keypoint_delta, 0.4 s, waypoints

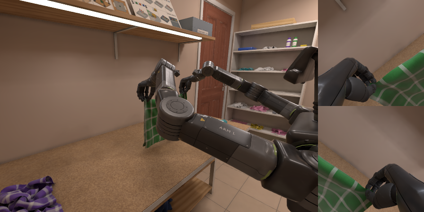R 160 167 1027, -21 96 18, -71 -27 65, 0, tips 16 43 122, 21 56 125, 4 54 124, -12 51 122, -27 53 109. L -62 168 816, -17 96 21, 61 28 -74, 0, tips 15 -43 122, 20 -57 125, 4 -54 124, -12 -50 122, -28 -53 109. Base. Camera 468, 0 24 97, 100 0 0

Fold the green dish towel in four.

R505510494501499500501500500t500509496i499492497m500499500r500500500l499500500 L506511495500499498500500498t501489496i499509497m500502499r500500500l500499500 B500500500
